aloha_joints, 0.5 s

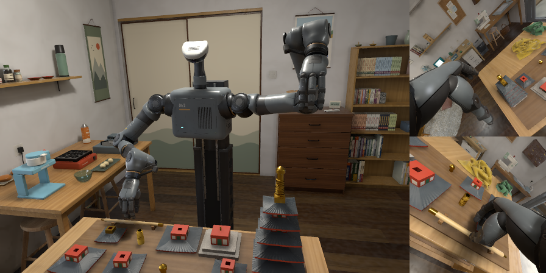R joints 14 48 -46 121 13 -67 55, 509 -140 79, 1 2 -100, 99 14 1, 27, tips 17 25 124, 25 69 124, 6 69 124, -13 40 67. L joints 29 91 16 95 88 -98 12, 497 504 545, 0 0 -100, -100 0 0, 96, tips 17 13 122, 29 -106 123, 6 -107 125, -18 -107 121. Torso joints 692. Base. Camera 1344 505 681, -90 -34 -28, -34 94 -4
[0.509, 1.587, 0.286, 1.650, 1.543, -1.706, 0.217, 1.00, 0.017, 0.013, 0.122, 0.029, -0.106, 0.123, 0.006, -0.107, 0.125, -0.018, -0.107, 0.121, 0.249, 0.838, -0.809, 2.106, 0.223, -1.163, 0.965, 0.29, 0.017, 0.025, 0.124, 0.025, 0.069, 0.124, 0.006, 0.069, 0.124, -0.013, 0.040, 0.067, 0.692, 0.000, 0.000, 0.000]

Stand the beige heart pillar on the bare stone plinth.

[0.508, 1.586, 0.288, 1.650, 1.543, -1.706, 0.217, 1.00, 0.017, 0.013, 0.122, 0.029, -0.106, 0.123, 0.006, -0.107, 0.125, -0.018, -0.107, 0.121, 0.220, 0.801, -0.849, 2.005, 0.172, -1.077, 0.959, 0.17, 0.017, 0.032, 0.123, 0.025, 0.064, 0.124, 0.006, 0.064, 0.124, -0.013, 0.040, 0.067, 0.692, 0.000, 0.000, 0.000]
